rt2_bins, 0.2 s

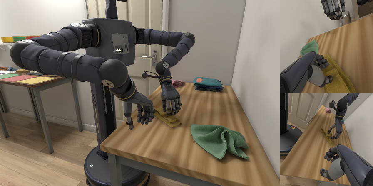R 506 -298 898, -1 0 -100, -8 100 0, 34, tips 15 22 124, 21 71 125, 4 72 125, -13 72 122, -28 74 109. L 477 -47 838, -1 1 -100, -83 55 1, 33, tips 15 -23 125, 21 -71 126, 4 -71 125, -13 -71 122, -28 -73 109. Base. Camera 839 -647 1172, -63 71 -32, 75 66 -2

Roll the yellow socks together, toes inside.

0 128 128 128 128 128 128 163 128 128 128 128 128 128 128 128 128 128 128 128 128 128 128 126 129 134 123 120 128 156 128 129 128 128 125 128 128 127 128 128 127 128 128 127 128 128 128 128
